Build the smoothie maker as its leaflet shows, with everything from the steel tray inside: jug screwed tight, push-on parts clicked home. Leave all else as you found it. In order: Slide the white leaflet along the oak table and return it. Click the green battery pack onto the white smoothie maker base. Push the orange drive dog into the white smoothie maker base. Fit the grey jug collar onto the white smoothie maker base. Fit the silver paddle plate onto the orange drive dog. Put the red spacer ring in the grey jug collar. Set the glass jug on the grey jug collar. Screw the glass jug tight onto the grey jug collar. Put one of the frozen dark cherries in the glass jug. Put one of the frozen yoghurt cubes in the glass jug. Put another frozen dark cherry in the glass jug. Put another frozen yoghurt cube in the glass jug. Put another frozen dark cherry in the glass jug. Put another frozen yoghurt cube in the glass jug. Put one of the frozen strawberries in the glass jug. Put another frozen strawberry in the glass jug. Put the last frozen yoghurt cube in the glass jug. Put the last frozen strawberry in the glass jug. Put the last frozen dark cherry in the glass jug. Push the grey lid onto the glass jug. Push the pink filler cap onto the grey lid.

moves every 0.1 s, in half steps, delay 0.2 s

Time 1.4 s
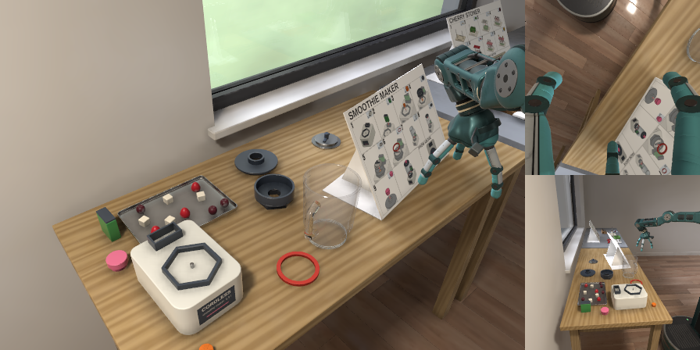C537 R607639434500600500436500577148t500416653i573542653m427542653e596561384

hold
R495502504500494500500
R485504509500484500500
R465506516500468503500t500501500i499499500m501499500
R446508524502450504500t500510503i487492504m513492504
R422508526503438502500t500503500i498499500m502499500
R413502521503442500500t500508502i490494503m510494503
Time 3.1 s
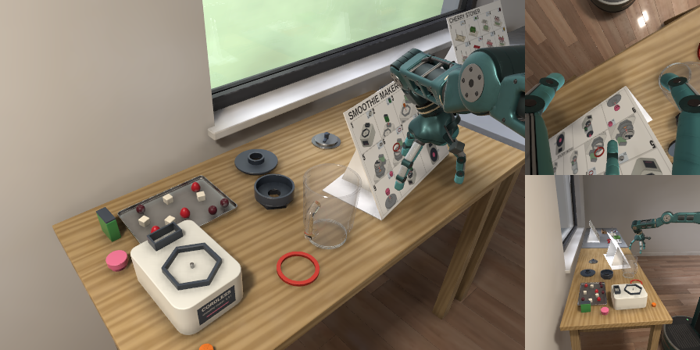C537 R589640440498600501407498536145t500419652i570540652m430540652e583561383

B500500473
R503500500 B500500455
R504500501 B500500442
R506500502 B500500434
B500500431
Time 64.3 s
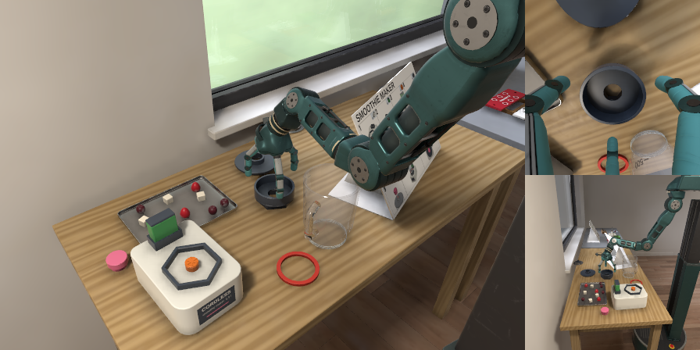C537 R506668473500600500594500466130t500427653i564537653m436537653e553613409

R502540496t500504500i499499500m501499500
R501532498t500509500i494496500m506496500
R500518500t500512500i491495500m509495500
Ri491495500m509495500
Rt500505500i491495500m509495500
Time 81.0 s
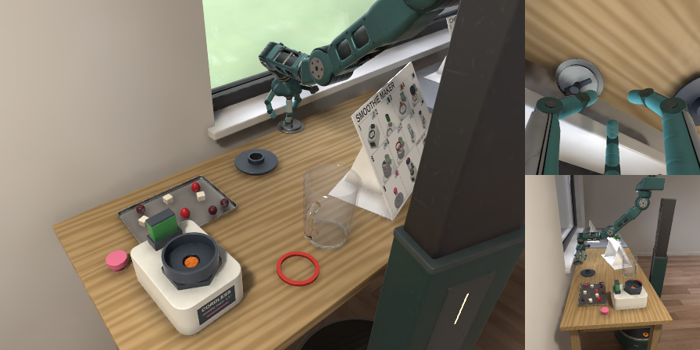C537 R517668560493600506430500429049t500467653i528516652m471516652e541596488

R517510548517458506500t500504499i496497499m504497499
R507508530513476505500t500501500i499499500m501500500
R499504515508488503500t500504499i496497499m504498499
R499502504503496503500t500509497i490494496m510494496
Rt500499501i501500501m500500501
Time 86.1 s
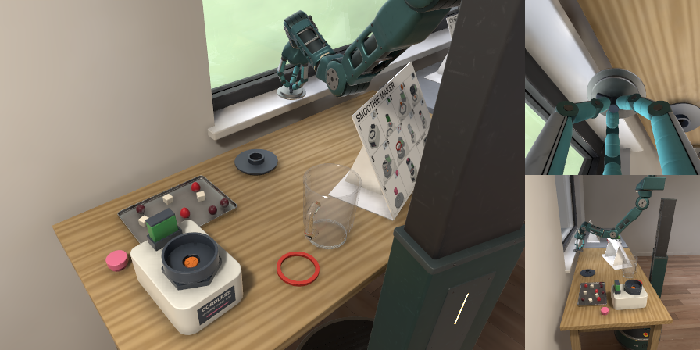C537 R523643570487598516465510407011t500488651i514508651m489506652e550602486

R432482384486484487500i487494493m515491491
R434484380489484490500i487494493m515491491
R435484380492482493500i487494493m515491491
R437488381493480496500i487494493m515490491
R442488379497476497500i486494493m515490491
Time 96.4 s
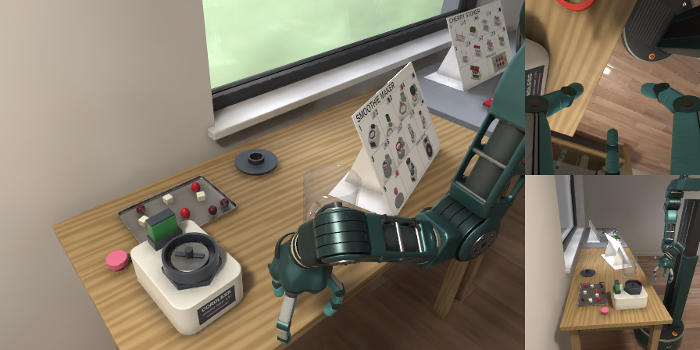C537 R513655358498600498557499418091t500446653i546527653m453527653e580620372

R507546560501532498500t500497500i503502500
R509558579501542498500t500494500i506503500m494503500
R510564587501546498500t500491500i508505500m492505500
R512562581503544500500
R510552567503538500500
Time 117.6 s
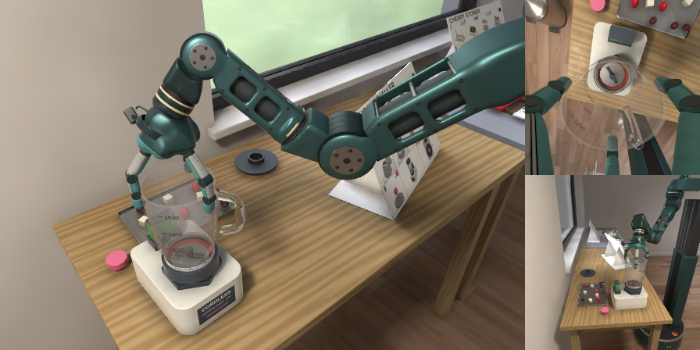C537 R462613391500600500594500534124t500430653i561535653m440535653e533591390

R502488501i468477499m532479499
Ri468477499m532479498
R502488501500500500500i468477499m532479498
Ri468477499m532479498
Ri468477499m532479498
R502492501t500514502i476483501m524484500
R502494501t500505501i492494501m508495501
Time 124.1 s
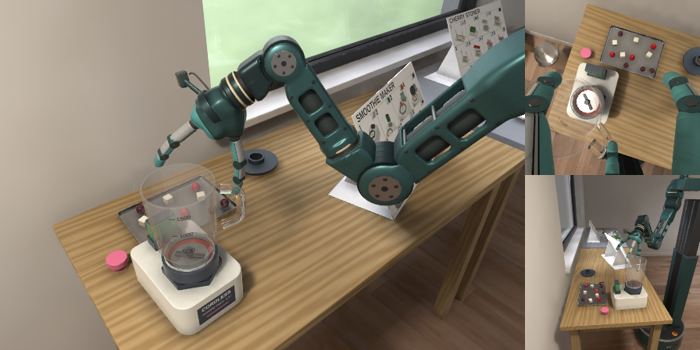C537 R472608407464590524586522546148t500416653i573542652m428542653e551608393

R434500388
R406500412m499501500
R388500436
R374500471
R370500503
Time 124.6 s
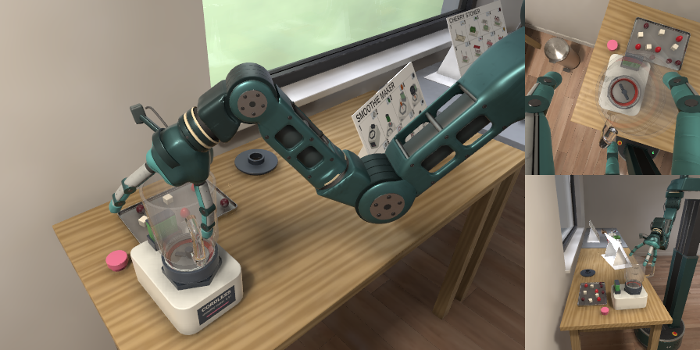C537 R457609378466591525587520546148t500416653i573542652m427542652e545604377

R377500541
R390498570
R413498600m501499500
R438498621m502499500
R471500633
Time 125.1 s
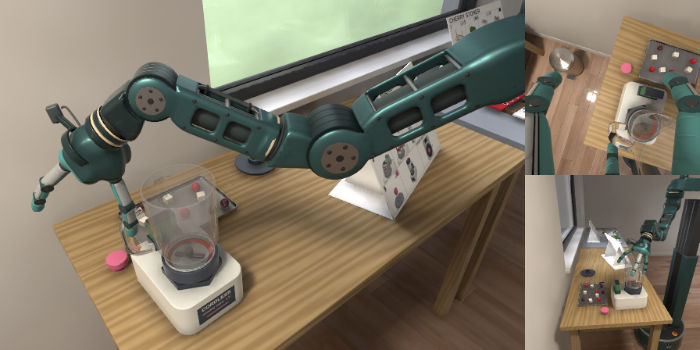C537 R426609385466591525587520546148t500416653i573542652m426543652e526582378

R503498637
R540500627m502499501
R570500614
R597502587
R615500560
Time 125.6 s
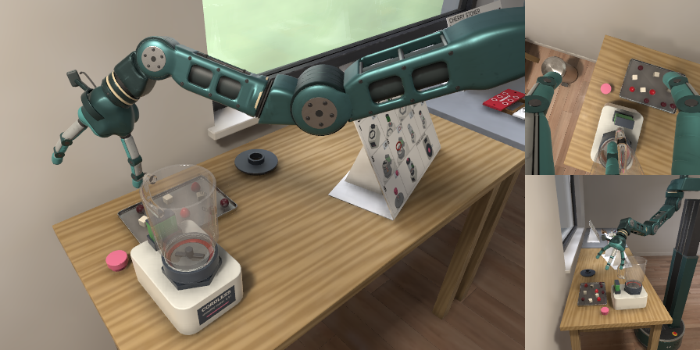C537 R426609417465591524586521546148t500416653i573542652m427542652e523574396

R625502526m499500500
R629502494
R624504458m498501499
R611504431
R586502402m498501499
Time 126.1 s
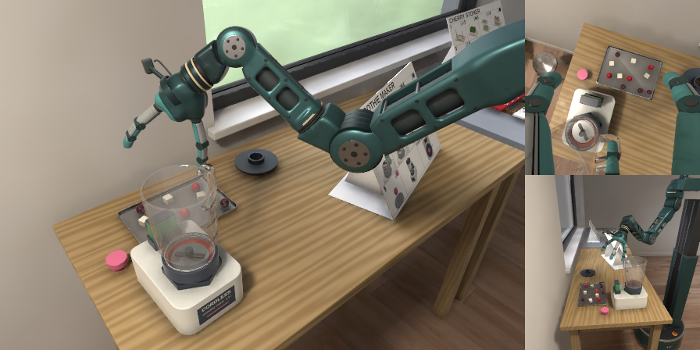C537 R456609426464590524586522546148t500416653i573542652m428541653e541597402

R557502383
R524502371
R492502370
R458502376
R430502390
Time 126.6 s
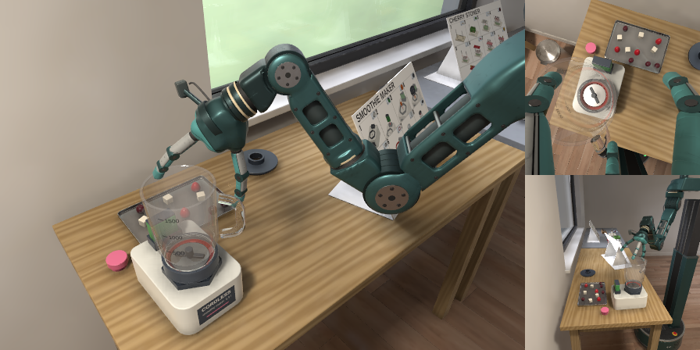C537 R472609399464590524586522546148t500416653i573542652m427542652e553609389

R403500416
R384500441
R372498477
R371498509
R381498546
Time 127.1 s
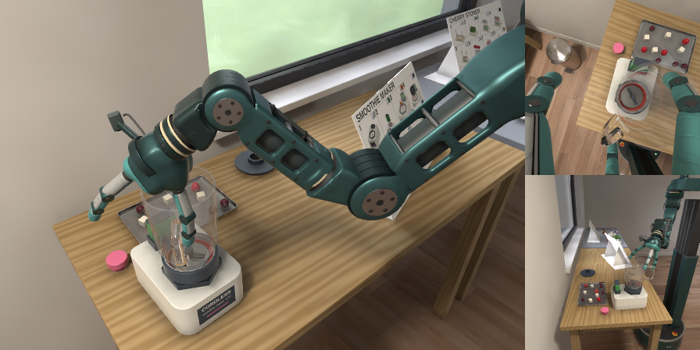C537 R449610376466591525587520546148t500416653i573542652m427542652e541600376

R392500574
R415500604
R444498623m501499501
R478498633
R508498636m502499501
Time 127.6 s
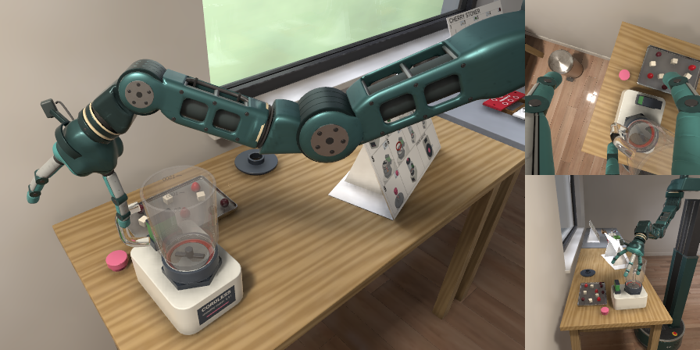C537 R422610392466591525587520546148t500416653i573542652m426543652e523577382

R544500625
R572500608m503498501
R589502581m502499501
R594500555
R588502528m499500500
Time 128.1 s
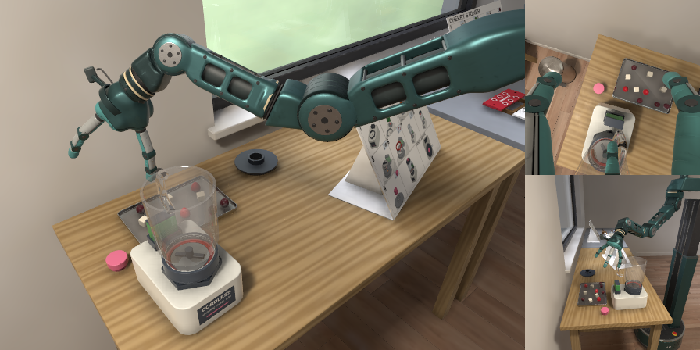C537 R429610421465591524586521546148t500416653i573542652m427542653e526579399

R577502510
R558502499
R540502497
R520502497m499501499
hold
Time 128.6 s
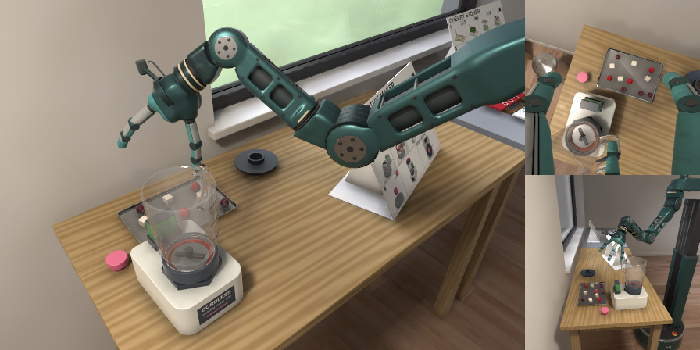C537 R450610428464590524586522546148t500416653i573542652m428542653e539595403

hold
hold
Rm498501499
R501498498
hold
hold
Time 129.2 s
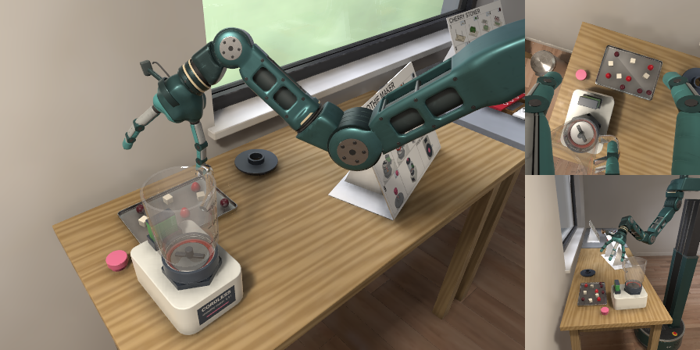C537 R452610428465591524586521546148t500416653i573542652m428542653e540596403

hold
R500484497
R500464497
R500440497
R503430492498496496500m500500501
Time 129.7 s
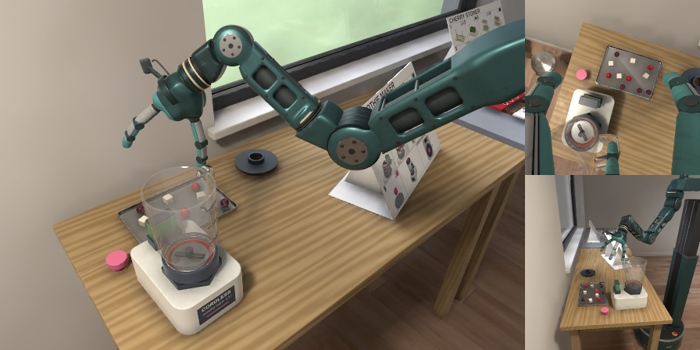C537 R452608428465590524586521546148t500416653i573542652m427542652e540596403

R509436464494480485500
R517460433489464474500
R523488402487448468500m501499500
R528510386486438465500
R528534382489436467500
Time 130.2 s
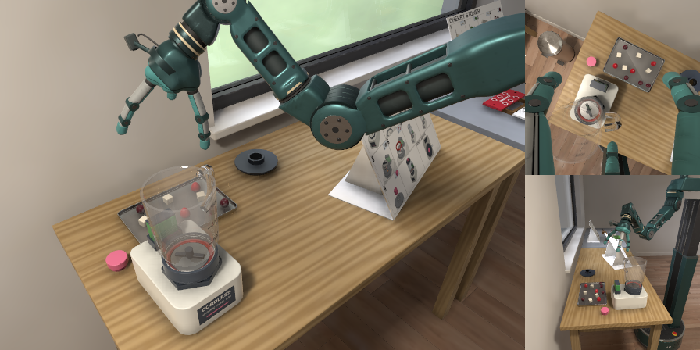C537 R455594418473595514579514560148t500416653i573542652m426543653e532586404

R527552393492442474500
R519572424495460484500
R510580463496480492500t500503500i498499500m502499500
R505570486498492496500t500508500i493496500m507496500
R503548500t500512500i490494500m510494500
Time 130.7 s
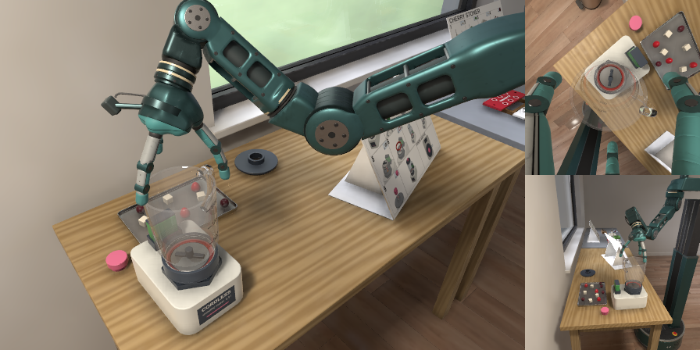C537 R461607392492600499545504589148t500416653i573542652m427542652e528584397

R502524501t500510500i490494500m510494500
R500510500t500508500i490494500m510494500
Rt500502500i501500500m504498500
Rt500500501i492496501m507496501
Rt500515503i473485501m525486501
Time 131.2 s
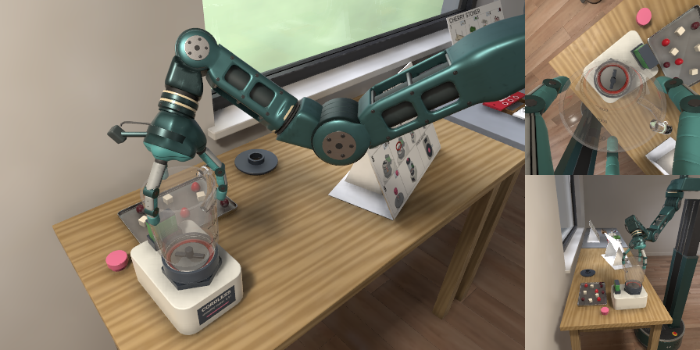C537 R462616391493600499544504590127t500428653i562536652m439535652e531588395

Rt500530502i456474496m542476496
Rt500535500i452472493m547473493
Rm547473493
hold
hold
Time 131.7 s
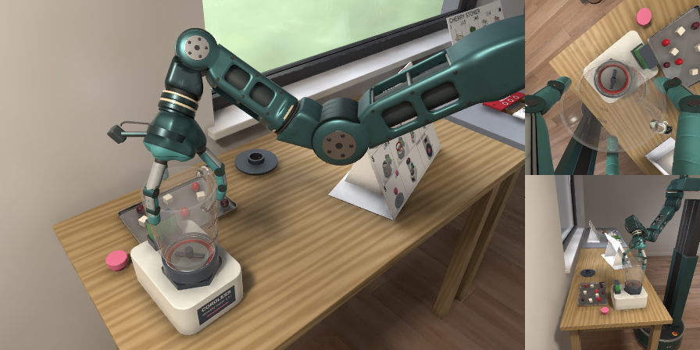C537 R462616391493600498544504590123t500430654i561535653m440535653e531588395

R500500500499524502500i452472493
R500500500499548502500
R501500498500564500500
R500500497500572500500
R501500498499568502500
R501500498499560502500
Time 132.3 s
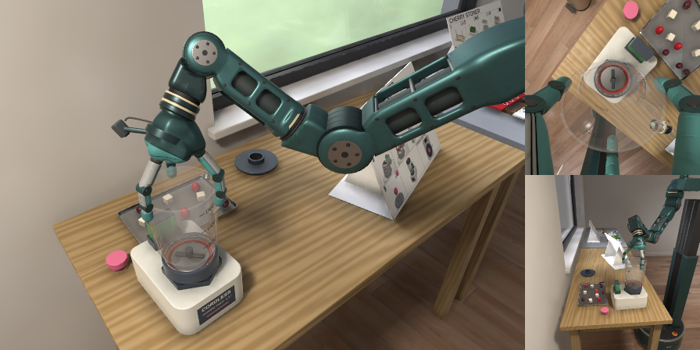C537 R462616391493600501567504574123t500430654i561535653m440535653e534592393

R500500500500548500500
R500500500499540502500
R500500500499534502500
hold
hold
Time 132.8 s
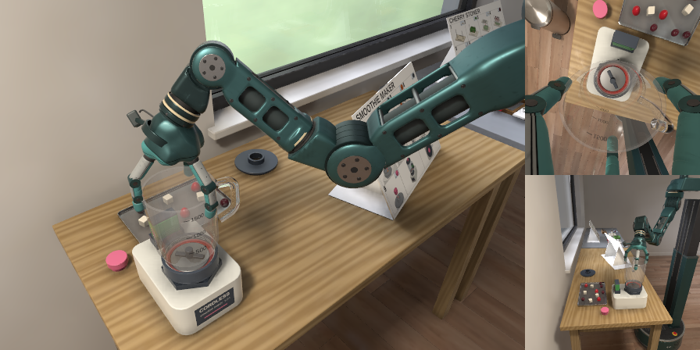C537 R461616391494600503592504540123t500430654i560535653m440535653e536595389

hold
Rt500524502i464479498m537479498
Rt500508501i488493501m513493501
Rt500499500i501500500m499500500
Rt500499500i501501500
Rt500499500i502501500m499500500
Rt500499500i502501500m499501500
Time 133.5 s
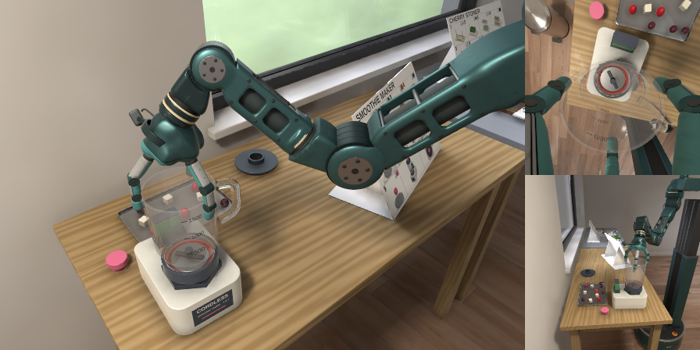C537 R461616391494600504594504535126t500429653i561535653m438536652e536595389

Rt500495500i505503500m495503500
Rt500491500i509505500m490506500
Rt500489499i509505500
Rt500493499
R501500498t500498499
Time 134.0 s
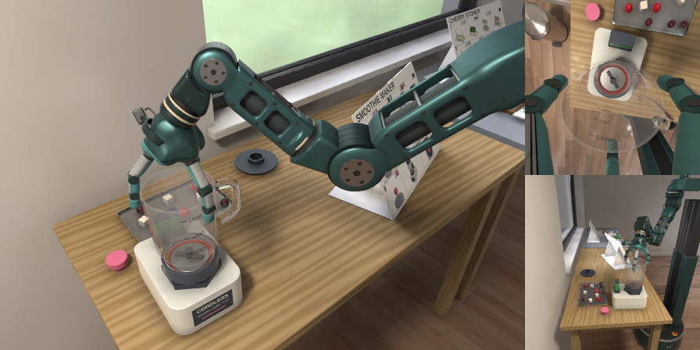C537 R462616391494600504595505529140t500422653i567539653m432539652e536596388

hold
hold
hold
R500496500
R500484500
R500468500t500504500i497499500m503498500
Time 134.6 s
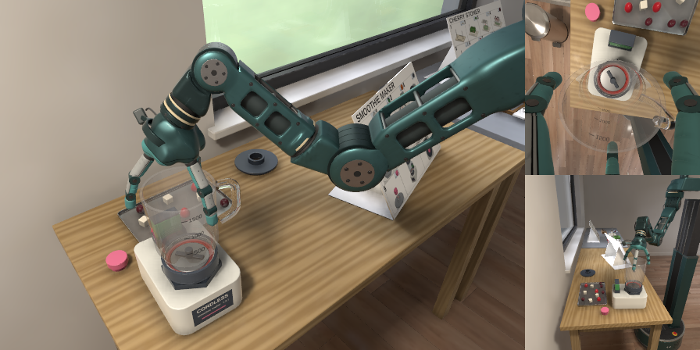C537 R462616391494600504596505529148t500416652i573542653m427542652e537596388

R504446501498498499500t500505502i495497502m505497502
R508432503498496499500t500514504i484491505m517490505
R514448508498494496500t500504500i497499500m503498500
R520474510496492495500i500500498m501500498
R515492506496494495500i504502497m497502497
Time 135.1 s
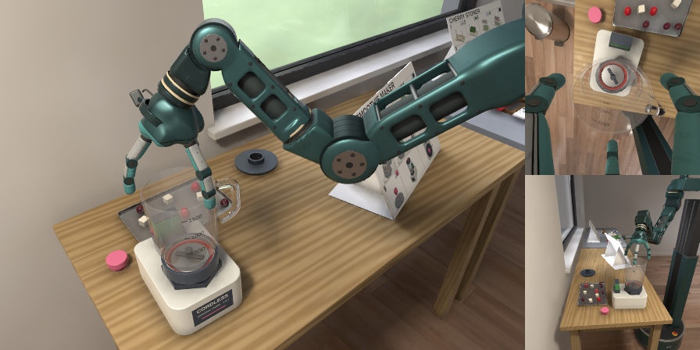C537 R462605391494600503595505530139t500422654i568539654m433539654e533591389

R506496502t500499500m498501499
Rt500512502i484491503m516491503
Rt500501500i499499500m500500499
Rm498501499 B501500500
B507500500
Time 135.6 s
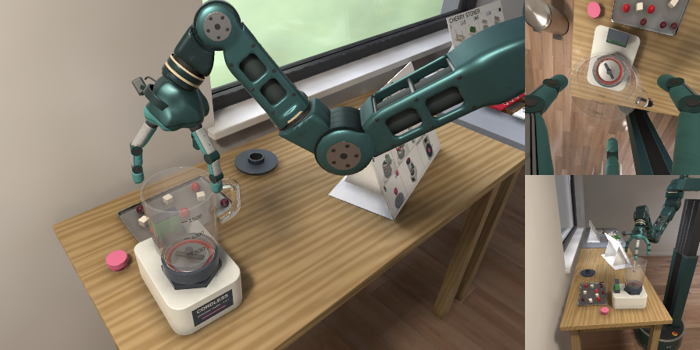C537 R465602393497600501594503534136t500424653i566538653m435538653e532590391

B518500501
B531500505
B543501510
B552501512
B560502510
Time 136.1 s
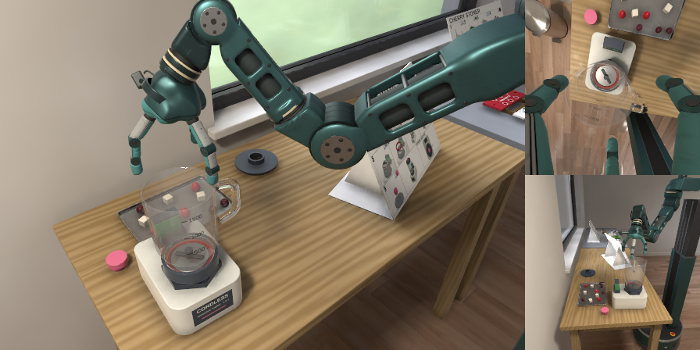C537 R464601397497600502595503533134t500425653i565537653m435537653e528590397

B565502510
B566502508
B564502506
B559502505
B552502504
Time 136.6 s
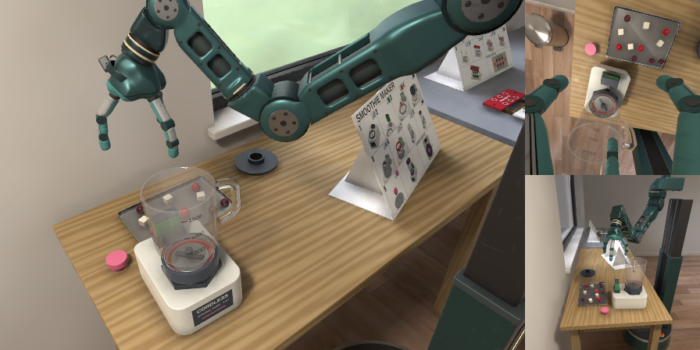C537 R441602421497600501594503535134t500425653i565538653m435538653e508590420

B542502502
B530502500
B517502498
hold
R508496493
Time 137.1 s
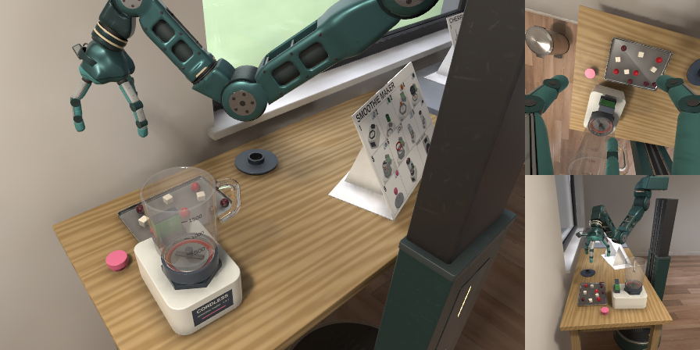C537 R425602438497600501593502536134t500425653i565538653m435538653e491589438

hold
hold
hold
hold
hold
